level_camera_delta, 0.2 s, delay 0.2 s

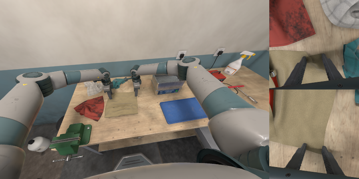R 10 666 549, 0 100 0, -14 0 99, 50. L -222 665 516, 0 100 1, -15 -1 99, 50. Base. Head -8 48. Camera 1579, 0 75 66, 100 0 0

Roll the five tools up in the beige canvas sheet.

R501504498500500500489 L500504498500500500489 B500500500
